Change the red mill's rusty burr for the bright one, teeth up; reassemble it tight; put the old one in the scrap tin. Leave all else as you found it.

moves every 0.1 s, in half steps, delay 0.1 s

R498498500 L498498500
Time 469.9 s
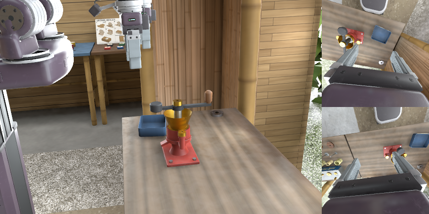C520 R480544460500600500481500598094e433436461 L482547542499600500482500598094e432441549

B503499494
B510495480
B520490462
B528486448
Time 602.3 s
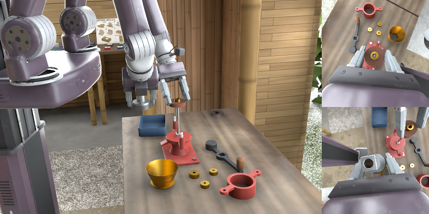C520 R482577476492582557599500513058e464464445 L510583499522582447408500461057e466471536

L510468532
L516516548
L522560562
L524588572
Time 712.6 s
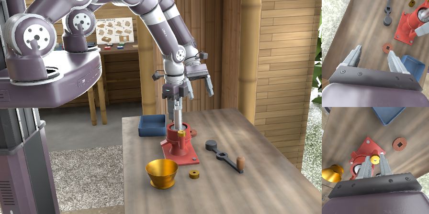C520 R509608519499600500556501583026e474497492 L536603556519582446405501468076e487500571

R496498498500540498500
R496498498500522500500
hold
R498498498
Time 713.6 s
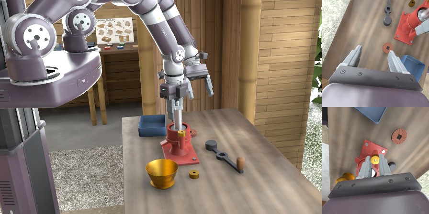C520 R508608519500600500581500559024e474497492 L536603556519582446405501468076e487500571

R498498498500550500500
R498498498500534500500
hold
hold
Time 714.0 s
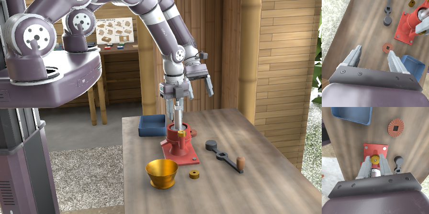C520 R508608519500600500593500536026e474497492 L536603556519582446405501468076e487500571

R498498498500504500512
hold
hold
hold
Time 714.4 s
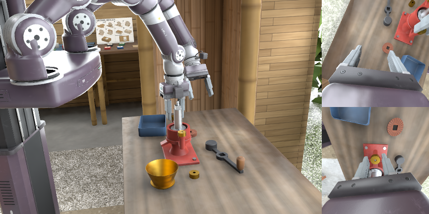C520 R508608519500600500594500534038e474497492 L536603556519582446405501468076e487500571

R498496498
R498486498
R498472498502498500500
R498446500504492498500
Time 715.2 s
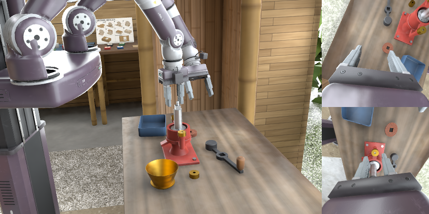C520 R508592519502600504591497542038e469483488 L536603556519582446405500468076e487500571

R480454420510472494500
R474496396510474494500
R470524382508476494500
R468538376506476492500
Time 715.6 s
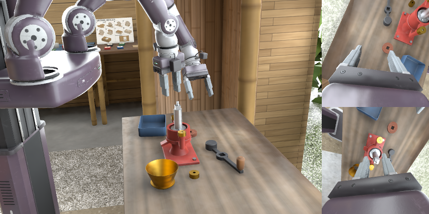C520 R504582501505599514579488560038e464470471 L536603556519582446405501468076e487500571

R468540376506476492500
R466542374506478492500
R466542374506478492485
R466544376506478490500
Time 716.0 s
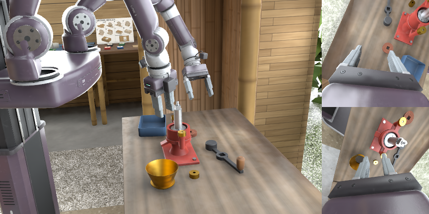C520 R499589479508598520569480570038e462472459 L536603556519582446405500468076e487500571

R466544378506478490500
R468548380506476490500
R470556390504474490500e500550426
R480574424504474488500
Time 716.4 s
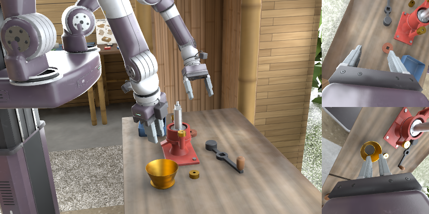C520 R492600450511595528552470580023e456485438 L536603556519582446405501468076e487500571

R492586460504476488500e534574454
R498572488502484492500
R500548502500490494500e526540488
R500522506e512520498
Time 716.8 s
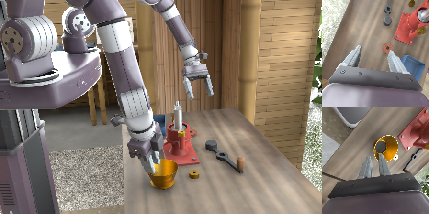C520 R491616443513593533538464586023e461497432 L536603556519582446405501468076e487500571

R498506502e504508500 Le502502500
R496500500500500500500e500502500
hold
hold
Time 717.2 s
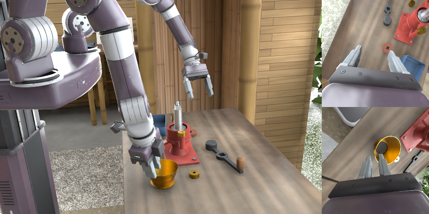C520 R491617444514593533536464586023e462498432 L536603556519582446405501468076e487500571

hold
hold
R498498500
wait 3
R502516504500500498500e514514498 Le502502500
R504532510
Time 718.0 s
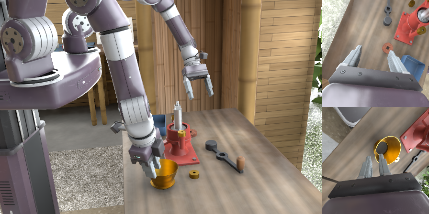C520 R491618444514593533536464586023e463499432 L536603556519582446405501468076e487500571

R506540512
R506536510
R502522506
hold
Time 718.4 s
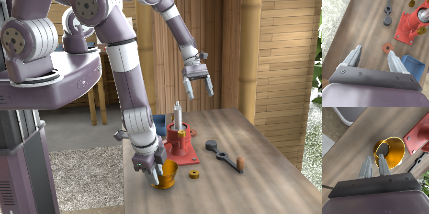C520 R492626446514593533536464586023e465506433 L536603556519582446405501468076e487500571

hold
hold
hold
R498498500500500500495
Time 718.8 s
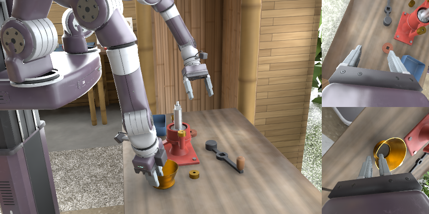C520 R492626446514593533536464586023e465506433 L536603556519582446405501468076e487500571

hold
hold
R498498500500500500495
hold
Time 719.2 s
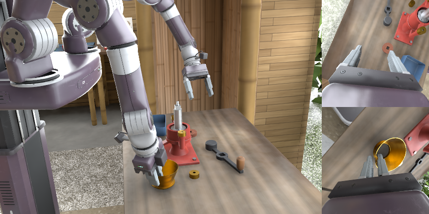C520 R492626446514593533536464586018e465506433 L536603556519582446405501468076e487500571

R498500500500500500496
hold
R498498498500500500497
R498498498
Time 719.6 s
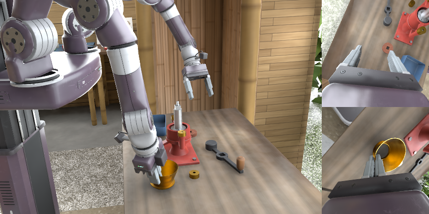C520 R492626446514593533536464586007e465506433 L536603556519582446405501468076e487500571

hold
hold
hold
R498492500500500500504
R500478500
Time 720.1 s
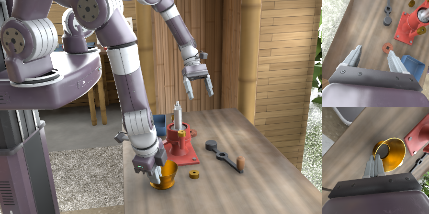C520 R492626446514593533536464586005e465506433 L536603556519582446405501468076e487500571

R500448500
R500418504
R504392518
R510380536
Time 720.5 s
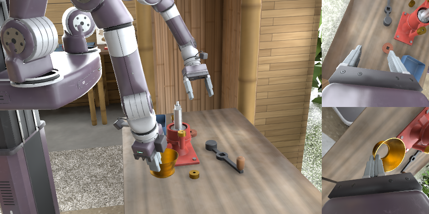C520 R493610448515593533536464586005e462491435 L536603556519582446405501468076e487500571

R518386560
R524396580
R528408592
R530414598
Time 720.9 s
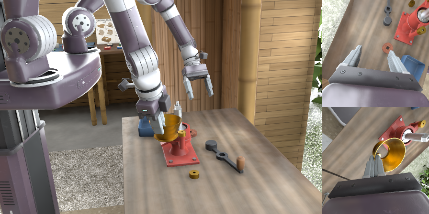C520 R498588463514594532536465586005e458472446 L536603556519582446405501468076e487500571

R530416602
R530418602
R528428594e500458544 Le498500500
R526446584
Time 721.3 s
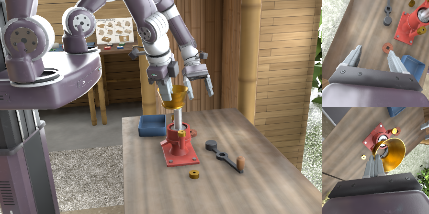C520 R504572484514594532536465587005e456462457 L536603556519582446405500468076e487500571

R520488562
R510536538502500498500
R504568516
R500584502
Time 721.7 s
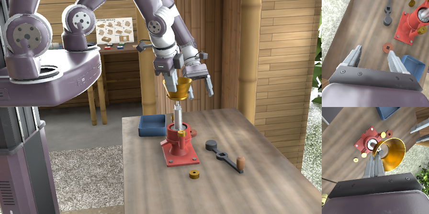C520 R507575493514594533536465586005e460463461 L536603557519582446405501468076e487500571

R498592498
R496590498
R496572498
R496548498
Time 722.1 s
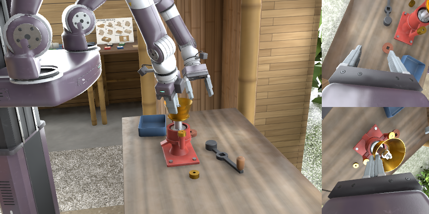C520 R507595493514593533536464586005e467480464 L536603556519582446405501468076e487500571

R496524496
hold
hold
hold
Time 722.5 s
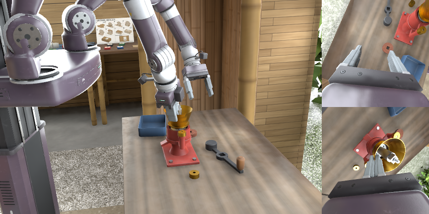C520 R507598493514593533536464586005e467483464 L536603556519582446405501468076e487500571

R498498500
hold
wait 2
R498500498
R498506498502498502500
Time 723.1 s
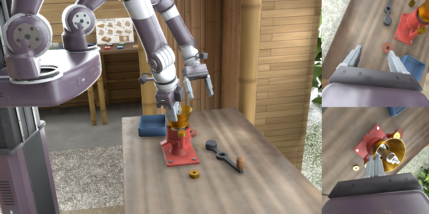C520 R507598493514593533536464586005e467483464 L536603556519582446405501468076e487500571

R498508498
R498510498500500500500
R498508498
R496508498
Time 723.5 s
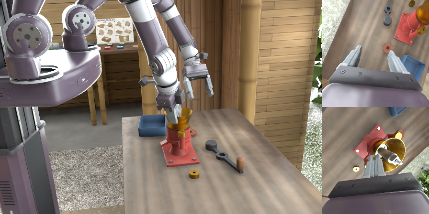C520 R507601493513593533535464586005e468486464 L536603556519582446405501468076e487500571

R498506498
R498506498
hold
R500498498500500500500
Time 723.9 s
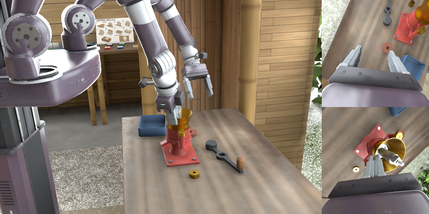C520 R507601493514593534535463586005e468486464 L536603556519582446405501468076e487500571

R498498498
hold
R498500500
hold
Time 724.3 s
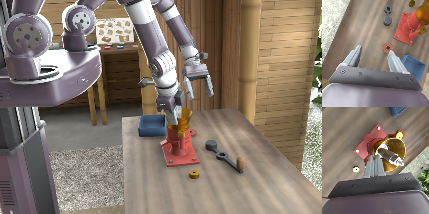C520 R507601493514593534535463586005e468486464 L536603556519582446405501468076e487500571

hold
R498500500500500500517
hold
hold
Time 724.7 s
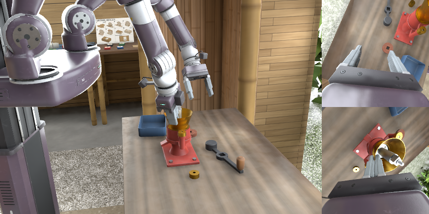C520 R507601493514593534536463586019e468486464 L536603556519582446405501468076e487500571

hold
R496496498
R496492496
R496484492
R494474488
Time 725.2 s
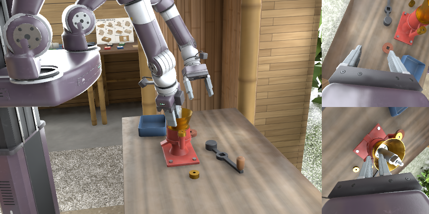C520 R507600493514593534535463586022e467485464 L536603556519582446405501468076e487500571

R492466486
R500454482496508502500
R510448480492518504500
R540462486488526506500
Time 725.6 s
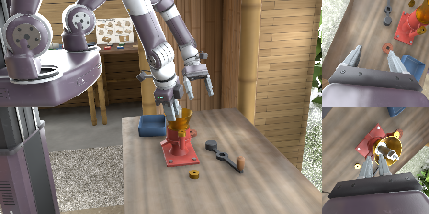C520 R507594491514593533537464586022e466479462 L536603556519582446405501468076e487500571

R572482496486532508500
R602504506488534510500
R618518512488534510536
R622532514488536510500
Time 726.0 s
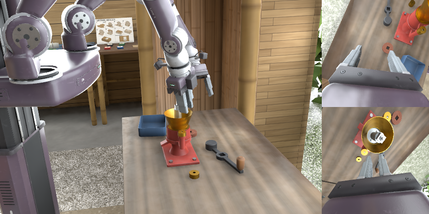C520 R520589489514597521557475578022e477475466 L536603556519582446405501468076e487500571

R614546512486540510500
R588574508486542512500
R558600504488542512500
R528612502492538512500
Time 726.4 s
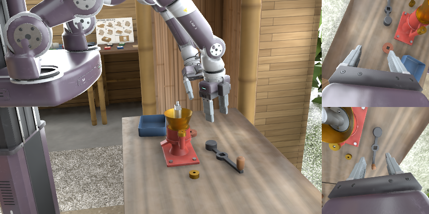C520 R545603492507600506581491558058e492504473 L536603556519582446405501468076e487500571

R506608500494532510500
R496582500496522506500
R494552500498514502500
R496524500
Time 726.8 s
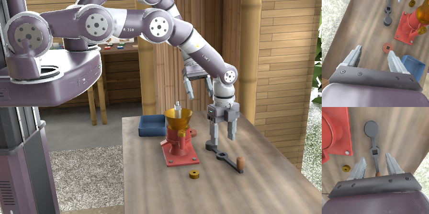C520 R547622492500600500591500540058e493525474 L536603556519582446405501468076e487500571

R498506500500502500500
hold
R498498498
hold
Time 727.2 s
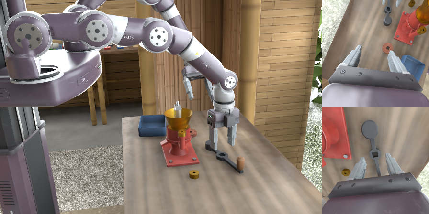C520 R547625492500600500592500539058e493527474 L536603556519582446405501468076e487500571

hold
R498498498502500498500
hold
hold
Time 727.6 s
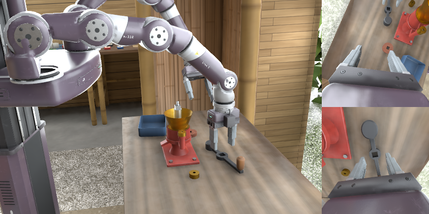C520 R547625492501600501592499539058e493527474 L536603556519582446405501468076e487500571

R496498498
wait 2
R496506498
R496516498500502500500
R496530498
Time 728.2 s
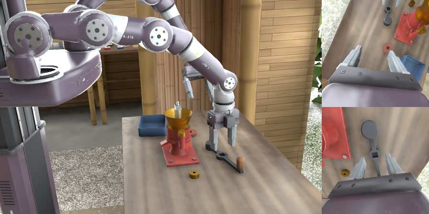C520 R547626492500600501592499539058e493527474 L536603556519582446405501468076e487500571

R496538498500500500500
R496536498
R496526498
R496512498
